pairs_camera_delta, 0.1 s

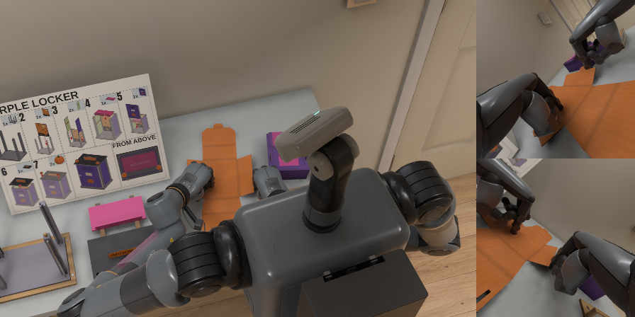R 54 71 1779, -12 15 98, -23 -97 12, 0, tips 23 44 81, 23 47 124, 6 44 75, -13 40 67. L -78 67 1787, 23 17 96, -43 90 -5, 0, tips 23 -44 81, 23 -47 124, 6 -44 75, -13 -41 67. Camera 1526, 0 -56 -83

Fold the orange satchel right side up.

R: position x=-10 y=-6 z=-9 rotation rx=+0.0 ry=-1.7 rz=-2.5 thumb thumb_x=+0 thumb_y=+1 thumb_z=+0 index index_x=+0 index_y=+0 index_z=+0 middle middle_x=+0 middle_y=+0 middle_z=+0 ring ring_x=+0 ring_y=+0 ring_z=+0 | L: position x=+1 y=+2 z=+2 rotation rx=-0.1 ry=+0.1 rz=+0.0 thumb thumb_x=+0 thumb_y=-1 thumb_z=+0 index index_x=+0 index_y=+1 index_z=+0 middle middle_x=+0 middle_y=+0 middle_z=+0 ring ring_x=+0 ring_y=+0 ring_z=+0
